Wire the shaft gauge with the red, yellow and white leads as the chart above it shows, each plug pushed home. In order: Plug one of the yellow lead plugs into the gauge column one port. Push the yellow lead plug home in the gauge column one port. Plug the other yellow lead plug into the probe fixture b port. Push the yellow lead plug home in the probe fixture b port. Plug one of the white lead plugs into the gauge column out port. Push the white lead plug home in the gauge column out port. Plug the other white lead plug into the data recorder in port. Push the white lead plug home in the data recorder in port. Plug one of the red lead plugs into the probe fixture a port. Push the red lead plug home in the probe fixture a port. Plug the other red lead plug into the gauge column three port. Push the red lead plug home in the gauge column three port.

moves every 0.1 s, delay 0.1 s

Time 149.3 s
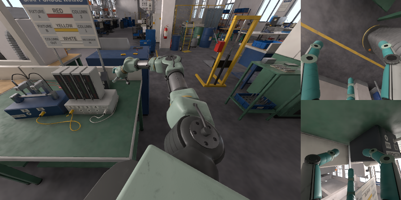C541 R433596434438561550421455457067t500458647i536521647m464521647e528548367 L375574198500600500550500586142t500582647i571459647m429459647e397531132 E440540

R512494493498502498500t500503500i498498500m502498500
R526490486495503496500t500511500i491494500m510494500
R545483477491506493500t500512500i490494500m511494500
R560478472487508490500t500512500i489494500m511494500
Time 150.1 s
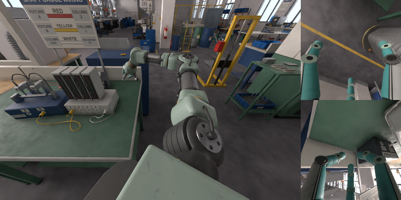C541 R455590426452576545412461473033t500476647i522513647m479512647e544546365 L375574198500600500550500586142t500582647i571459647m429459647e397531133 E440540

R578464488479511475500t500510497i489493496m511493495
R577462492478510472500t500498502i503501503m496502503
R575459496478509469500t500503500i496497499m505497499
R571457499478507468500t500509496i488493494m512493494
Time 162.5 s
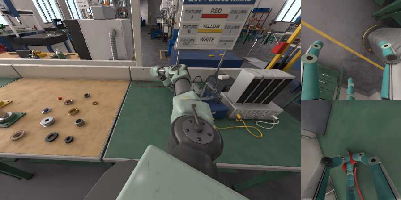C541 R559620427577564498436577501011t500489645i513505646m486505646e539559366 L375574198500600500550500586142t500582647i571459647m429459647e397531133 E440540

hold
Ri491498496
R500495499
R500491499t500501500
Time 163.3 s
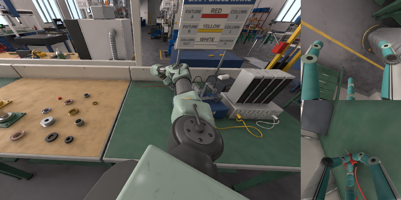C541 R559616427577564498436577501010t500490644i513505646m486505645e540558366 L375574198500600500550500586142t500582647i571459647m429459647e397531133 E440540

hold
hold
hold
R488496496500498500500
R473494493500496500500
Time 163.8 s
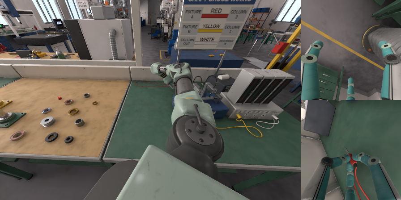C541 R559614427577564498436577501010t500490644i513505646m486505645e541557366 L375574198500600500550500586142t500582647i571459647m429459647e397531133 E440540

R453490488500491500500i491499496
R439486483500486500500
R431482477500480501500
R429479472500476501500
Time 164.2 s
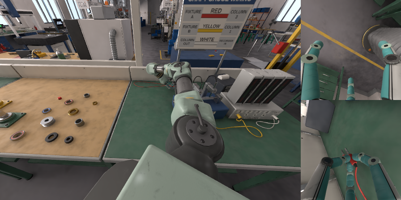C541 R548612425577564504436577496010t500490644i512505646m486505646e541555366 L375574198500600500550500586142t500582647i571459647m429459647e397531133 E440540

R431478467500471502500
R433478462499469502500
R435480457499467502500e500484499
R437481453499466502500i490499496m508499497
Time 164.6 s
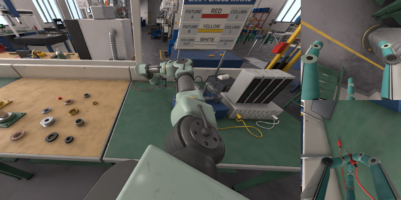C541 R527606417572565524438576479010t500490644i512505646m486505646e542551365 L375574198500600500550500586142t500582647i571459647m429459647e397531133 E440540

R439485449499467502500
R442489446498469502500
R449494447498474501500
R456498452499479500500m508498497
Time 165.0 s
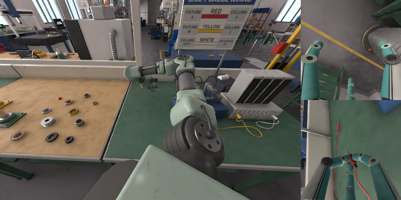C541 R508602404558567546447574458010t500490644i512505646m486506646e542547365 L375574198500600500550500586142t500582647i571459647m429459647e397531133 E440540

R466500460499485500500
R475501469500490500500
R485501479500494500500
hold
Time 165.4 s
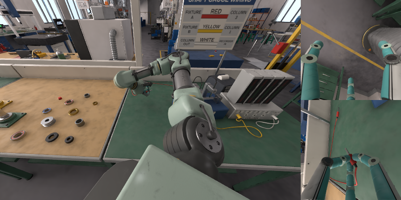C541 R495602392548567556457574449010t500490644i512505646m486506646e535544366 L375574198500600500550500586142t500582647i571459647m429459647e397531133 E440540

hold
hold
hold
hold
hold
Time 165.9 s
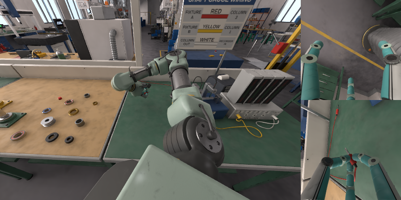C541 R493602389546567558458574447010t500490644i512505646m485506646e532543366 L375574198500600500550500586142t500582647i571459647m429459647e397531133 E440540

R501499500
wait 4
B496505497
B488513493
B479524487
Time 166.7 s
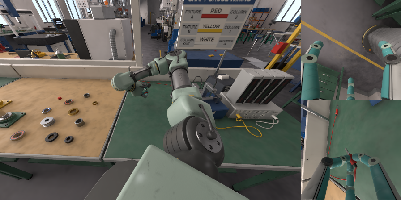C541 R493603389547567557458574447010t500490644i512505646m485506646e532543366 L375574198500600500550500586142t500582647i571459647m429459647e397531132 E440540

B471534483
Rm509498496 B465542478
B460548475
B456552473
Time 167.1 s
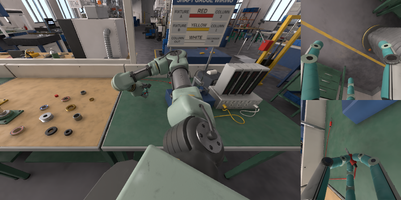C541 R493602388546567558458574447010t500490644i512505646m486506646e531542369 L376574197500600500550500586142t500582647i571459647m429459647e398531133 E440540

R500500501 B455554472
B455554472
B457551473
B461547476
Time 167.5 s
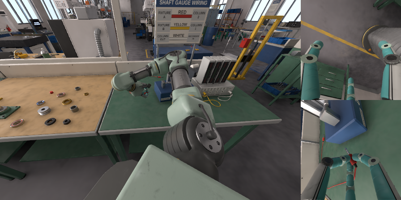C541 R493603389546567558458574447010t500490644i512505646m486506646e530543370 L375574198500600500550500586142t500582647i571459647m429459647e397531135 E440540

B467540479
B473532483
Ri490499495 B481521488
Rm509499496 B490511494
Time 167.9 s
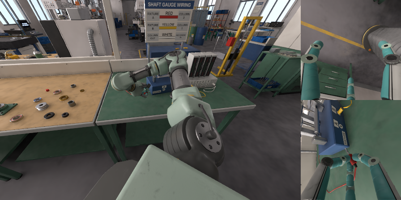C541 R493602390546567558458574448010t500490644i512505646m486506646e532543368 L375574198500600500550499586142t500582647i571459647m429459647e397531135 E440540

hold
hold
Ri490499496
hold
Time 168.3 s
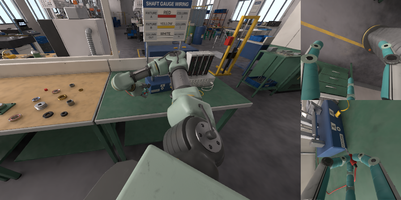C541 R493603390547567558458574447010t500490644i512505646m486506646e532543366 L375574198500600500550500586142t500582647i571459647m429459647e397531133 E440540

hold
hold
hold
hold
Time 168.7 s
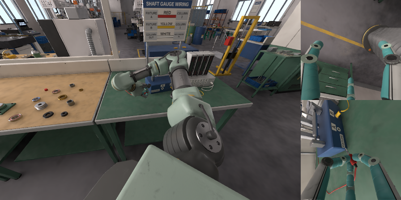C541 R493602389546567558458574448010t500490644i512506646m486506646e533543366 L375574198500600500550500586142t500582647i571459647m429459647e397531133 E440540

hold
hold
Rm509498497
hold
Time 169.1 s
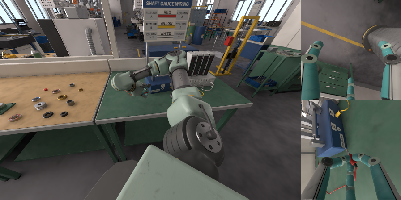C541 R493603389546567558458574447010t500490644i512506646m486506646e533543366 L375574198500600500550500586142t500582647i571459647m429459647e397531133 E440540

R507502499499496501500
R516508500498490501500
R529514502498480501500m509498496
R542517504500472500500
